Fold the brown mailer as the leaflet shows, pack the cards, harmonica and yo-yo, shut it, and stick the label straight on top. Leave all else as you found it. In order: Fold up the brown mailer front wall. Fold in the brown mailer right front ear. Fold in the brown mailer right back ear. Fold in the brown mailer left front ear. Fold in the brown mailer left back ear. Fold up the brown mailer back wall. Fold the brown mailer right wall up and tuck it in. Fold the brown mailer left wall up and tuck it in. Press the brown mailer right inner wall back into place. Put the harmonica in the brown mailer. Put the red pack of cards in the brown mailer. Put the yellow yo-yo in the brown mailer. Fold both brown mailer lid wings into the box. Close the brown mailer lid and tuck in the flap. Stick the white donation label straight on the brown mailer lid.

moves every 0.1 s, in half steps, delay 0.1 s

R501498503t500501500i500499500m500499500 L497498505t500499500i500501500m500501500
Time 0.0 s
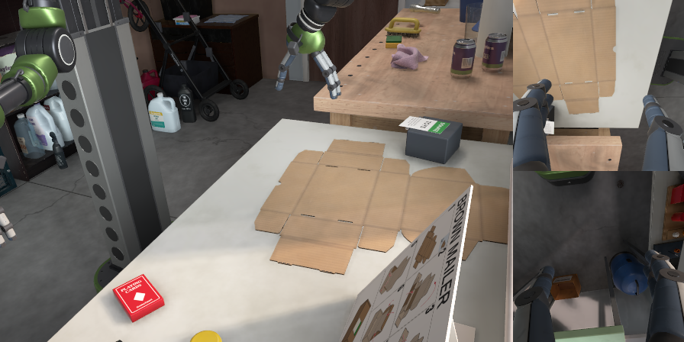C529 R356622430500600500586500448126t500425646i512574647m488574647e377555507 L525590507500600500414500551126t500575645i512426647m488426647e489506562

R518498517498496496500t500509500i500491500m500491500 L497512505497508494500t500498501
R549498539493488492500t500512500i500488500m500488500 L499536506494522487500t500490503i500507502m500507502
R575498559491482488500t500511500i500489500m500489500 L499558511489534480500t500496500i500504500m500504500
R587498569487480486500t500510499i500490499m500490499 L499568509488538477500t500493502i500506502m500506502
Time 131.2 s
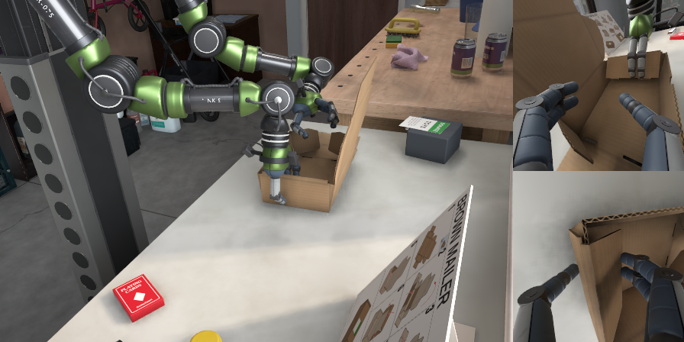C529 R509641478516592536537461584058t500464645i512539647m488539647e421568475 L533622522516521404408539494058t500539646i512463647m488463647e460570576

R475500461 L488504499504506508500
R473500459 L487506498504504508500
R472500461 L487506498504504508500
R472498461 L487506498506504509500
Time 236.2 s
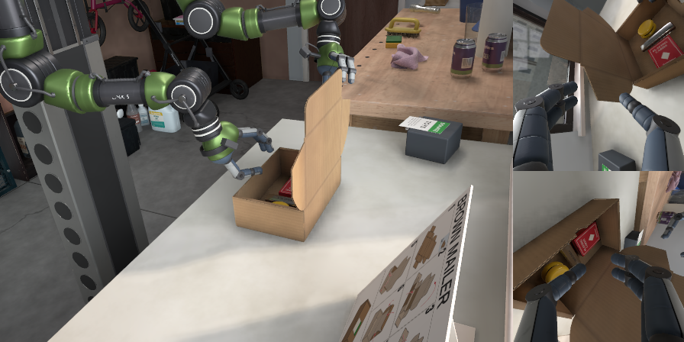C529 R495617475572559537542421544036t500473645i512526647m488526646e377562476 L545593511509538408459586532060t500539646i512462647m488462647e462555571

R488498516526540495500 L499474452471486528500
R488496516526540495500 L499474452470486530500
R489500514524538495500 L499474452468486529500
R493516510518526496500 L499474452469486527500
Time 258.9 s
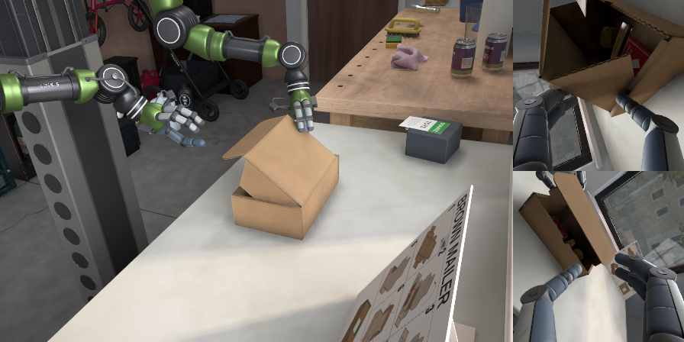C529 R460604487590522462504410457047t500467645i512532647m488532646e351551445 L524620504504539408508592539054t500534645i512463647m488462647e441561572

R571478546462484481500
R578478536460488480500
R583480533460490480500
R584480531460490480500
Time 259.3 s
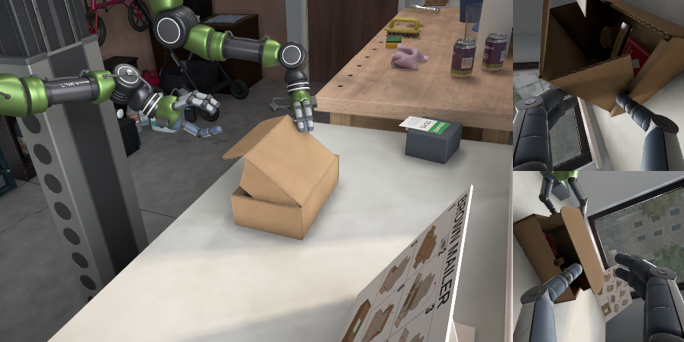C529 R472599496595501469495402481047t500467645i512532647m488532646e362557453 L524620504504539408508592539055t500534645i512463647m488462647e441561572

R585480530461490478500
R570484523468492483500
R543492513480496490500
R519498504
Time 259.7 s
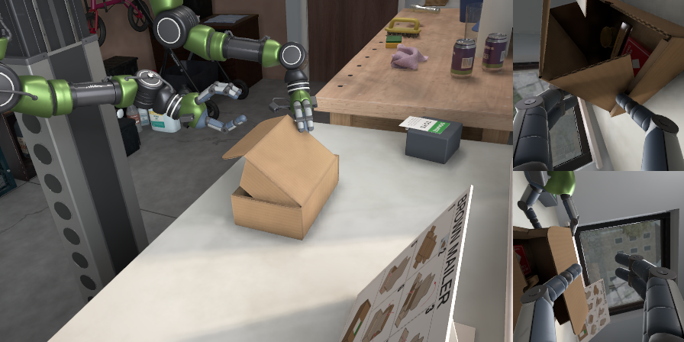C529 R485595501596484476484401502047t500467645i512532647m488532646e368560462 L524620504504539408508592539055t500534645i512462647m488462647e441561572

hold
hold
R501500498500500500500 Li500502500
hold
R507512498 L488526499i500501499
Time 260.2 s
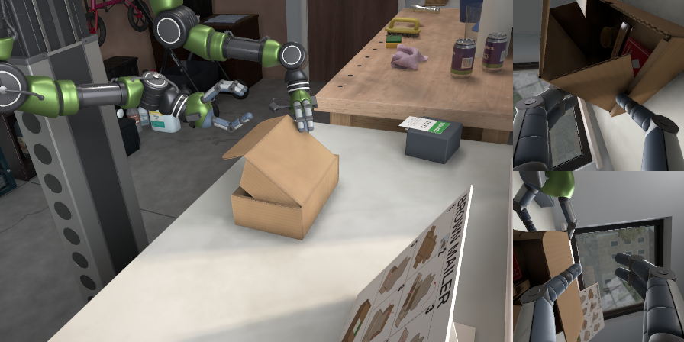C529 R486595502595482476483402504047t500467645i512532647m488532646e369560462 L524620504504539408508592539055t500534645i512462647m488462647e441561572

R518530496 L488526496
R526548492498502496500 L486526495
R528558489498502489500
R529562485496502482500
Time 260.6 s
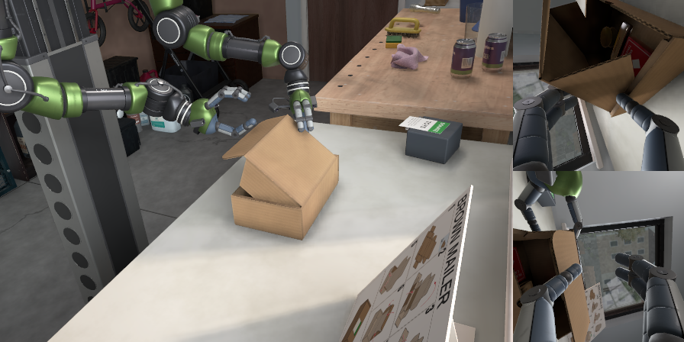C529 R489601501595480476480402505047t500467645i512532647m488532646e372561466 L524620504504539408509592539055t500535645i512462646m488462647e441561572

R532558481496500479500
R532546481497498490500 Li500502501
R525528484501496508500
R517514488505496526500
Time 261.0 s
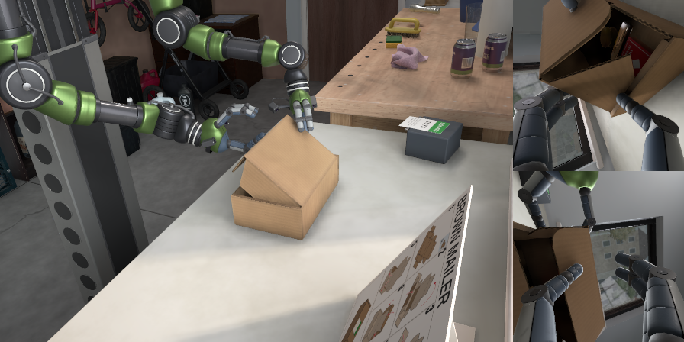C529 R494608498593472476472404507045t500469645i512532647m488532646e377562471 L524620504504539408509592539055t500535645i512462646m488462647e441561572

R513506490509494534500t500496501
R514504491510496540500t500495501 Li500501500
R519504492510496543500t500494501
R522504491509498547500t500494501
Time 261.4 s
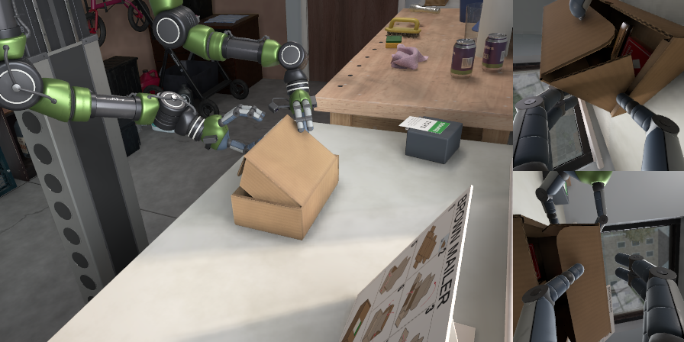C529 R496610497597494478495400501045t500470645i512532647m488532646e373561469 L524620504504539408509592539056t500535645i512462647m488462647e441561572

R523506492511498548500t500493501
R525508494513500550500
R524510495513500550500
R522510497511498548500
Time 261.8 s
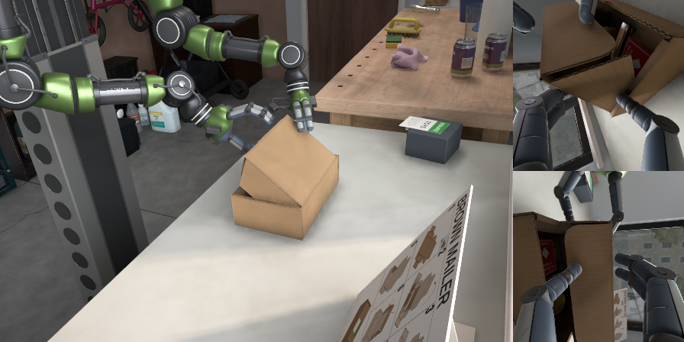C529 R499612495595523478522403495049t500466646i512532647m488532646e375561471 L524620504504539408509592539056t500535645i512462647m488462647e441561572

R522510497511498548500
R521512496511498548500 Lt500537497
R524514495511500548500t500499500i500499500m500500501
R524516495510500540500t500506499i500496500m500495500
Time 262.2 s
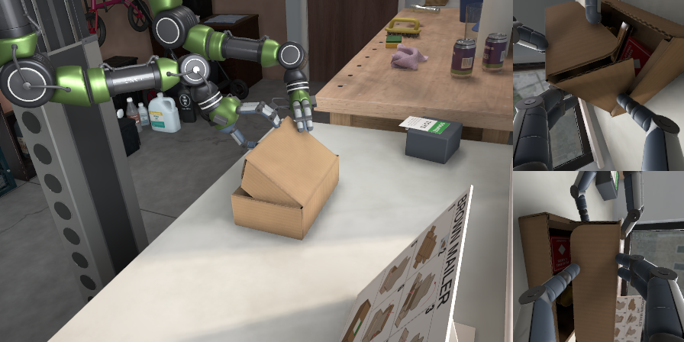C529 R501613495587546480544411490053t500463646i512532646m488535646e380562474 L524620504504539408510592539056t500535645i512462647m488462647e441561572

R521514496505498526500t500509498i500494500m500494499
Rt500509498m500494499 Li500499500
R519514494501500508500t500507499i500497503m500496500
Rt500507499i500500503m500495499
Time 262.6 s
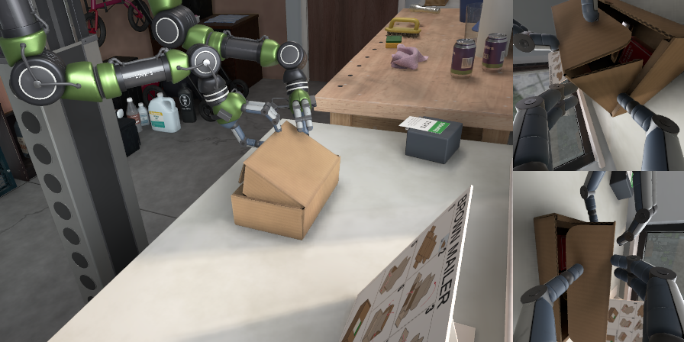C529 R502614495580557483556418488041t500470644i512528645m488529646e386562476 L523620504504539408510592539056t500536645i512462647m488462647e441561572

Rt500505500i500495501m500496500
R506502499i500495500m500498500
Rt500502500i500496500
R507506498500500503500t500500501i500498500m500501500
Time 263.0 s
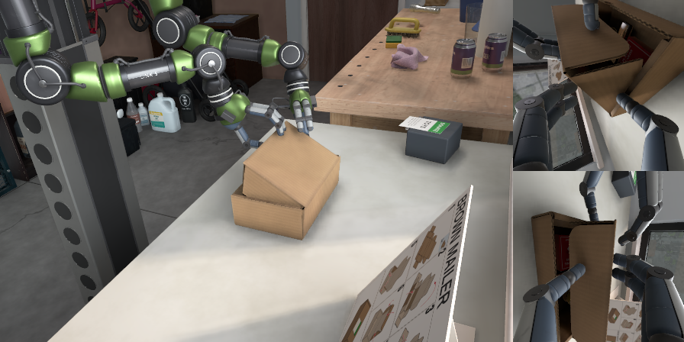C529 R503615495579558482557419487037t500472645i512527646m488526646e388562476 L524620504504539408509591539056t500535645i512462647m488462647e441561572

R514514495502498511500m500502500
R516522495504498518500t500499500i500499500
R512530497505498524500m500502501
R496530502505498526500t500498500i500499500
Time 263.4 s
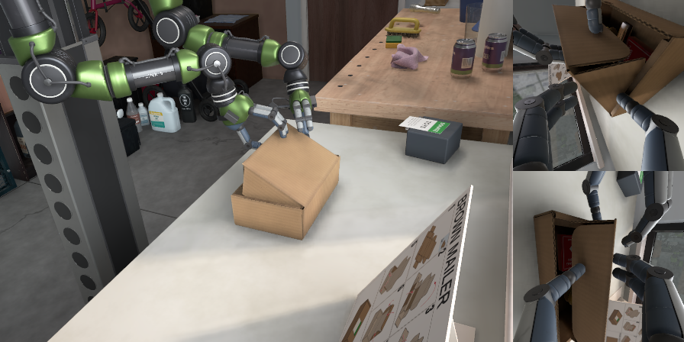C529 R504617494574565484563424486039t500471645i512528646m488528646e392561477 L524620504504539408509591539056t500535645i512462647m488462647e441561572

R467524510507500533500t500496501i500503501m500504501
R449522514507500533500t500492501i500507500m500507500
R449532514505500526500t500491501i500508500m500509500
R462546511i500504499 L488524499t500540495i500497500m500497500
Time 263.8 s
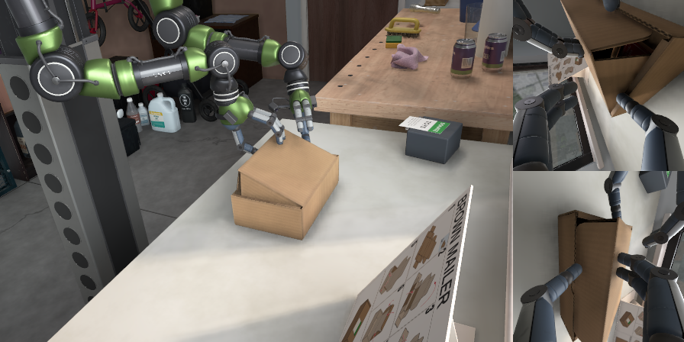C529 R499621496564576486574435484053t500466646i512537647m488535647e394561478 L524620504504539408509592539056t500535645i512462647m488462647e441561572

R473556509m500501500 L490514503
R482558507 L494504508m500497500
R488556506i500494499 L497496518
R490548503m500496499 L504490531
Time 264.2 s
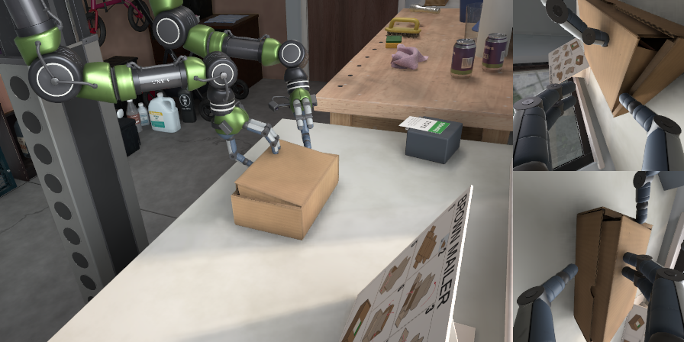C529 R495630497561578486577438483064t500461646i512542646m488541647e393561478 L524618504503539408509592539066t500543646i512460647m488460647e440561573

R493532502i500493499 L514480548
R496510502i500494500m500495499 L519476552t500517497
R496482502i500494500 L515474536t500481503
R497468500i500494500m500495500 L504486518t500473504
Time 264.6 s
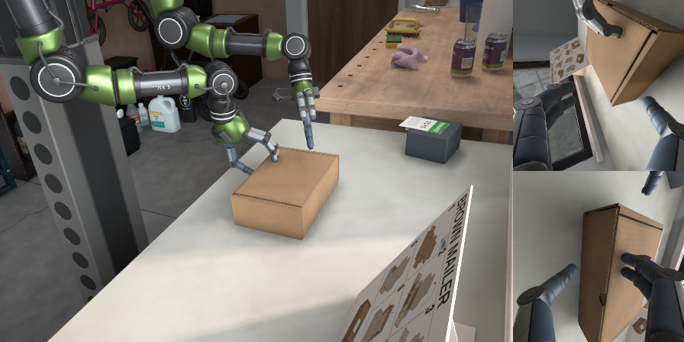C529 R495633497560579486577438483060t500461646i512538646m488538646e393562478 L527615512503539408508592539089t500565643i512459647m488459647e440561574

R497470500i500496500m500498500 Lt500477503
R498484499i500501501m500501501
Ri500503501 Lt500495500
hold
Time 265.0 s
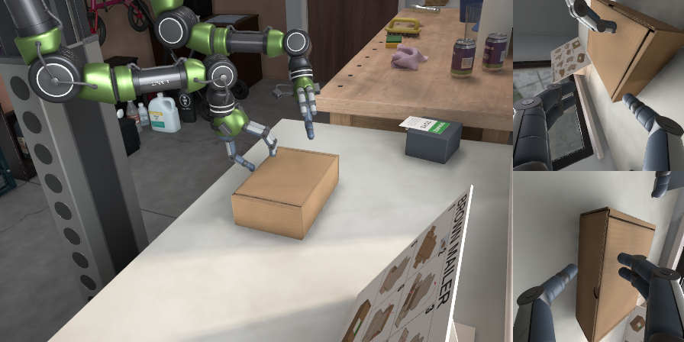C529 R495629497560579487577438483059t500461646i512536647m488538647e393561478 L527614512503539408508592539067t500543646i512459647m488459647e440561574

hold
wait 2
L497500498
R498502499 L497502498
hold
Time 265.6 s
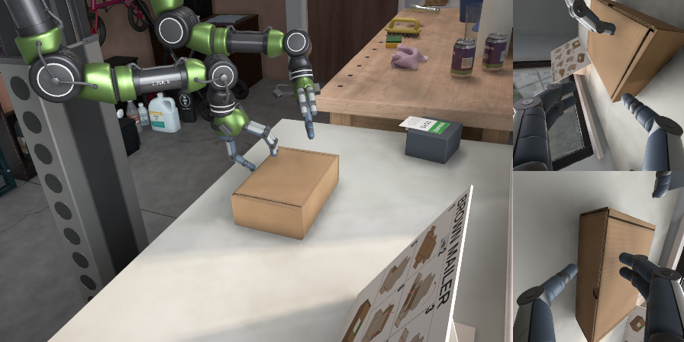C529 R495629497560579487577438483060t500461646i512537647m488538647e393561478 L527614512503539408508592539066t500542645i512459647m488459647e440561574

hold
hold
R484482485502486497500t500502500i500497500m500497500 L526492519496488499500t500497500i500502500m500503500
R472466471505470494500t500510500i500495500m500495500 L554486538491474498500t500489500i500511500m500511500
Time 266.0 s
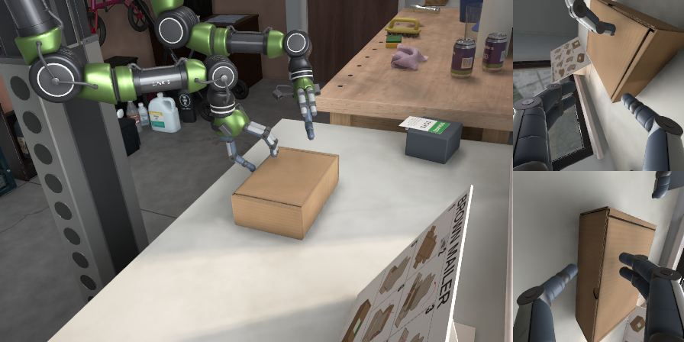C529 R495630497560579487577438483060t500461646i512537647m488538647e393561478 L527615512503539408508592539066t500542645i512459647m488459647e440561574

R464454458504460491500t500505500i500495500m500495500 L576482552487466498500t500488500i500512500m500512500
R467448450504456491500t500506500i500495500m500495500 L581480556485464496500t500488500i500512500m500512500
R479446442504456491500t500504500i500494500m500495500 L585480557485462496500t500488500i500512500m500512500
R491446433503456490500t500502499i500499499m500499499 L585480557487462498500t500496499i500503499m500503499
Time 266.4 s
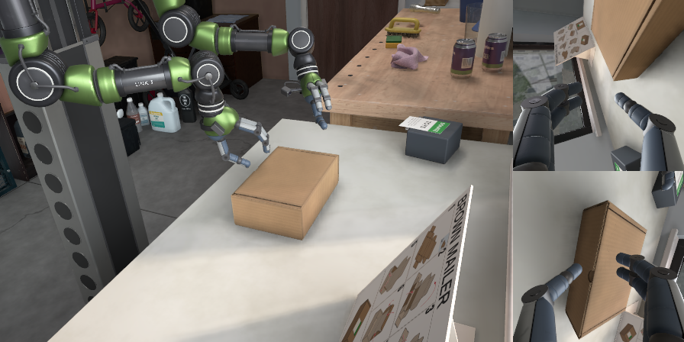C529 R490622491565576504576435499047t500468646i512532647m488532647e381562475 L540612520521532407502594533040t500529646i512472647m488472647e444561575

R506446422501456488500t500507498i500495499m500495499 L585482557487462498500t500488496i500510497m500510497
R515446414500456490500t500501500i500498500m500497500 L584480558488462496500t500498500i500502500m500502500
R522444408500456490500t500504500i500497500m500497500 L584480558488462496500t500489497i500509498m500508498
R524442408500456490500t500498500i500500501m500499500 L583480556487462498500t500501502i500500501m500500501
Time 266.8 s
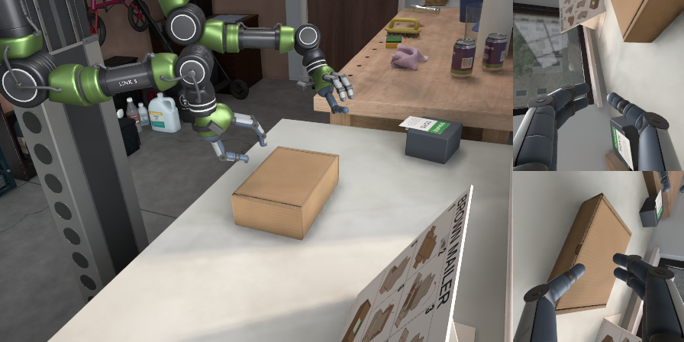C529 R491612478566572522570431518039t500472645i512528646m488528646e382562475 L555608530542524412497597525024t500520644i512479646m488479646e449560576

R523442410500456490500 L583480556485462496500t500496499i500504499m500504499
R524442408500456490500t500498500i500501500 L583480556485464496500t500489497i500509498m500509498
R524444408502456491500 L583480556487464498500t500503501i500499501m500499501
R524444408502456491500 L583480556487462498500i500496502
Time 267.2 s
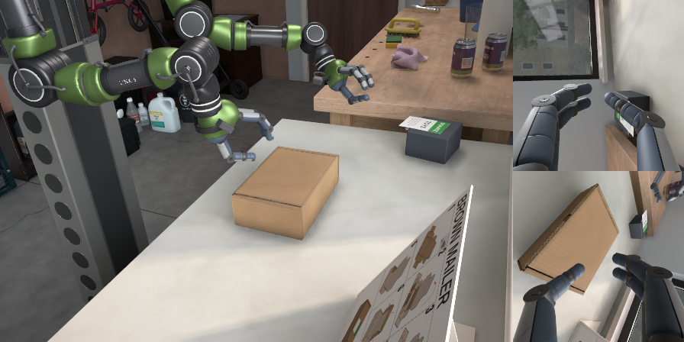C529 R495603462562568540559427534040t500471645i512528647m488528646e392562472 L571605540560516422494599516009t500512642i512486644m488486644e455558578

R524444408504456491500 L583480556487462498500t500509503
R524444408504456491500 L579480552488464496500
R524442408505456494500 L555486537491474498500
R525446414503460492500
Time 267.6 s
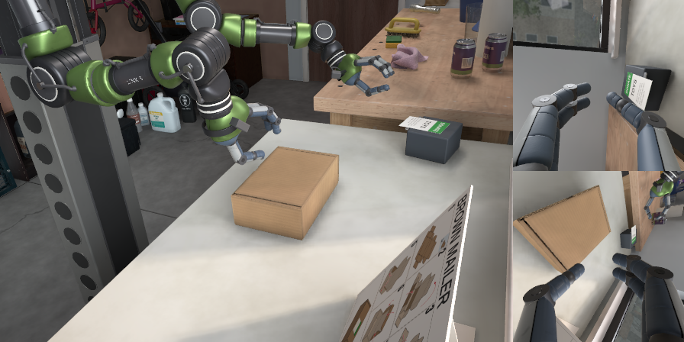C529 R500593447552564557544423546040t500471645i512528647m488528646e406558463 L585602550576509435493600507023t500521645i512480647m488481646e462556579

R517460438502472494500 L505496506
hold
R499492492500494500500
hold
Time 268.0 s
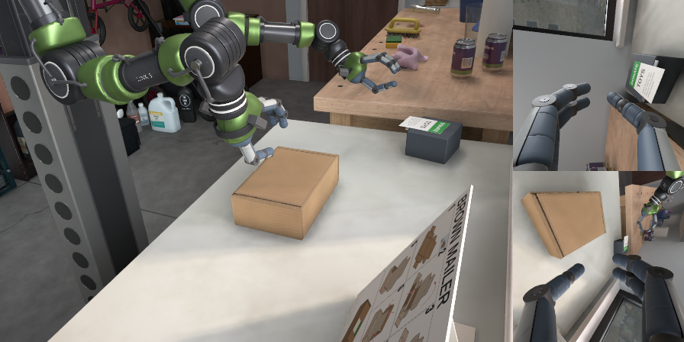C529 R503587437545561565535421551040t500471645i512528647m488528646e413555456 L588601551578509438493600505024t500521645i512480647m488481646e462556579

R498498503500500500500
R499500502
R498504499 L500502500
R498516499e503516500 L498514499e504514501
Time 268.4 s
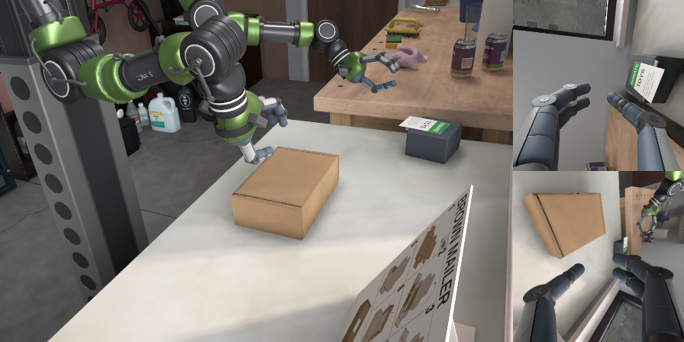C529 R503587437544562565534421551040t500471645i512528647m488528646e413555456 L587601551578509438493600505024t500521645i512480647m488481646e462556579

R497532500e503534500 L497532500e504532501
R497550500e501548498 L497550500e504548501
R499562502e500552500 L497562500e507550500
R499562502e501552498 L499560502e507550500
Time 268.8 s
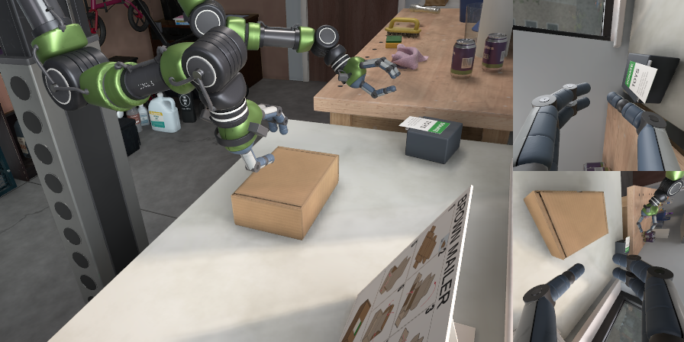C529 R503593437544561565534421551040t500471645i512528647m488528646e413562456 L587608551578509438493600505024t500521645i512480647m488481646e462562579

R497556500e501552498 L499554502e504550501
R497550500e503552500 L499550502e503552500
R497546500e504552498 L497546500e503552500
R497536500e505550496 L497536500e498552499
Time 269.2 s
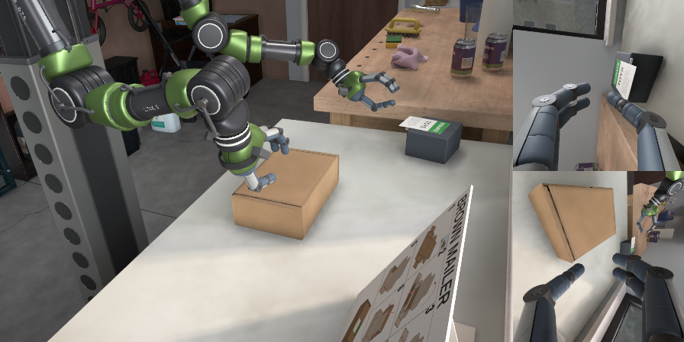C529 R503603437544561565534421551040t500471645i512528647m488528646e413571456 L588618551578509438493600505024t500521645i512480647m488481646e462571579

hold
L498506499
hold
hold
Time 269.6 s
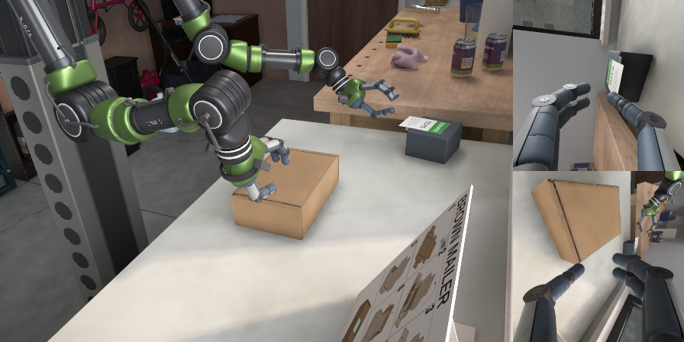C529 R503607437544561565534421551040t500471645i512528647m488528646e413575456 L588621551578509438493600505024t500521645i512480647m488481646e462576579

hold
L497538500
L498570503501500498500
L498568503
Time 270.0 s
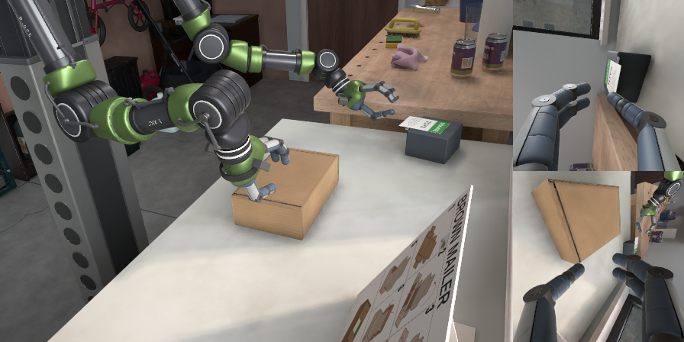C529 R503607437544561565534421551040t500471645i512528647m488528646e413575456 L588626551578509438493600505024t500521645i512480647m488481646e464575579

L498538503
hold
hold
hold
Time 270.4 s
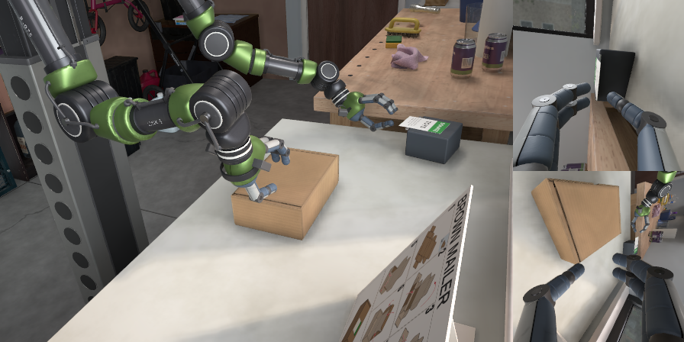C529 R503607437544562565534421551040t500471645i512528647m488528646e413575456 L588631552578509438494600506024t500521645i512480647m488481646e466574579

R497500500
L507502490t500499500i500501500
L528508473
L542508461t500495500i500505500m500504500
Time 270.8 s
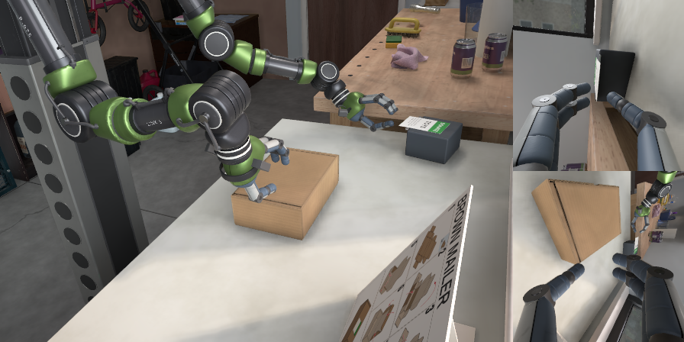C529 R503607437544561565534421551040t500471645i512528647m488528646e413575456 L589632550578509438493600506023t500520645i512481647m488481646e468573579

L546504459t500495500i500505500
L535502467t500495500i500505500m500504500
L525498476t500495500i500505500m500504500
L512498487t500495500i500505500m500504500
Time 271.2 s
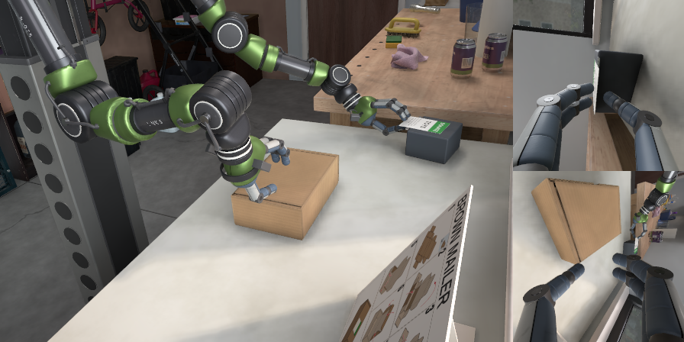C529 R503607437544562565534421551040t500471645i512528647m488528646e413575456 L596633544578509438493600506012t500515645i512486647m488485646e478567577

L506496495t500495500i500505500m500504500
L500498497t500495500i500506500m500504500
Lt500495500i500501500m500504500
Lt500495500m500504500
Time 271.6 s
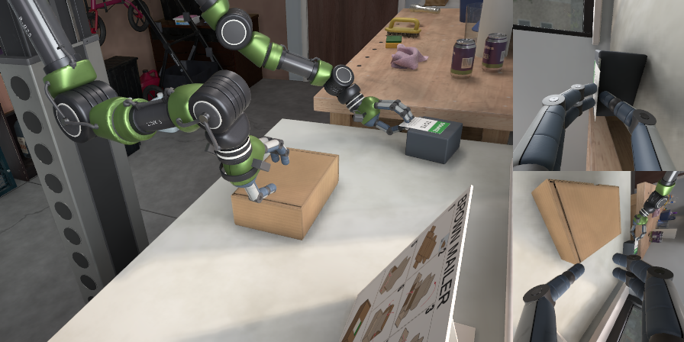C529 R503607437544561565534421551040t500471645i512528647m488528646e413575456 L597633543578509438494600506003t500509646i512490647m488489646e480566577

Lm500505500
L497496500t500499499i500504499m500501499
L496490502t500495497i500508497m500504498
L492482504t500490494i500511496m500508496
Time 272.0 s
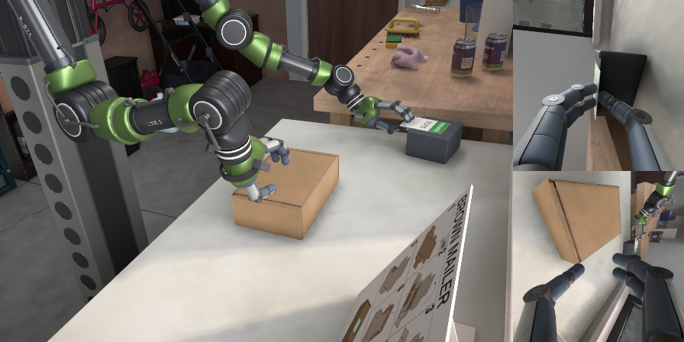C529 R503607437544561565534421551040t500471645i512528647m488528646e413575456 L597632543578509438493600506000t500507645i512491647m488491646e480566577

L487470508t500488494i500511495m500509496
L480456513
L477438518m500509496
L477426518
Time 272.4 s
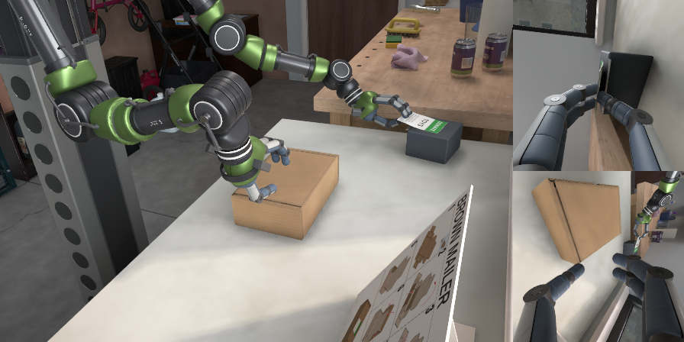C529 R503607437544561565534421551040t500471645i512528647m488528646e413575456 L596628544578509438493600506000t500505644i512493646m488491646e475569577

L478418516
L484430511
L491456506
hold
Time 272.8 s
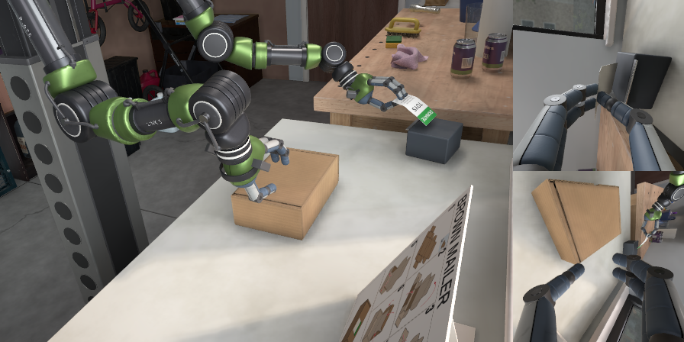C529 R503607437544561565534421551040t500471645i512528647m488528646e413575456 L592615547578509438493600506000t500505644i512493646m488492646e465574578

hold
hold
L497498500
R501500506 L491498496
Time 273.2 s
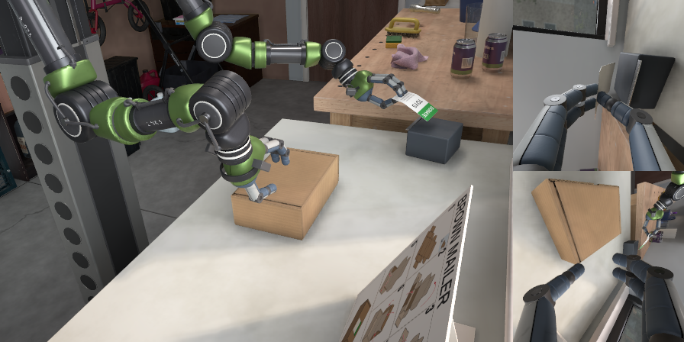C529 R503607437544561565534421551040t500471645i512528647m488528646e413575456 L592614547578509438493600506000t500505644i512493646m488492646e465574578

R513514535 L461498473498498499500
R528526566 L427498447498496499500
R523526562 L399500428500494500500
R512514537 L389498421500494500500
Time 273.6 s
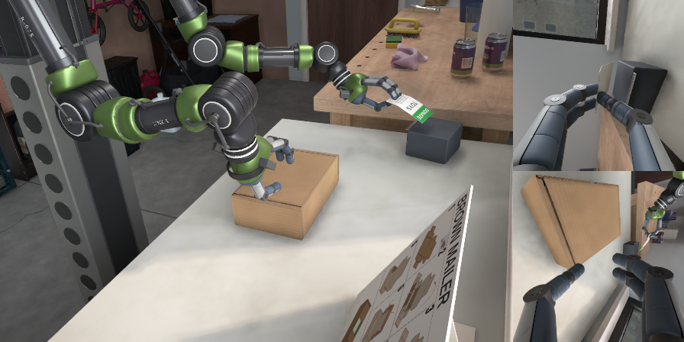C529 R506610445544562565534421551040t500471645i512528647m488528646e413576459 L583614540579509440493600505000t500505644i512493646m488492646e454578576

L388498420500494500500
L389498418498494499500
L389500418498492499500
L389500418500492497500
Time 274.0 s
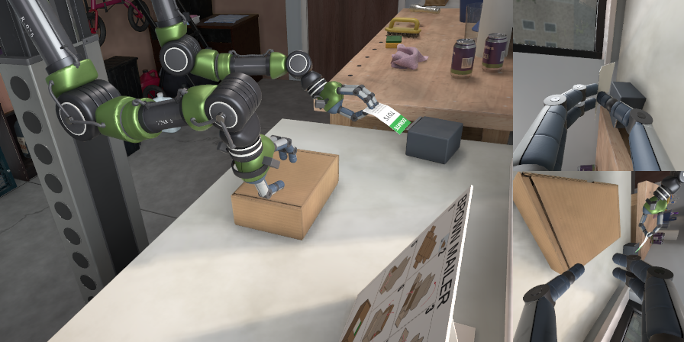C529 R507611447544561565534421551040t500471645i512528647m488528646e413576459 L564614526582509443493600505000t500505644i512493646m488492646e435582575

L388500420498494499500
L389500421498494499500
L389500421498494499500
L389500421500494500500
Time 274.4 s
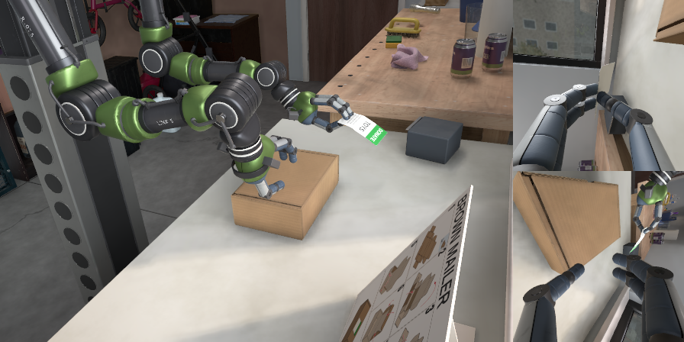C529 R507611447544561565534421551040t500471645i512528647m488528646e413576459 L545615512584508447493600505000t500505644i512493646m488492646e422582579

L390500420500494500500
R499498502 L390500420500494500500
L390500420498494499500
L389500421498494499500
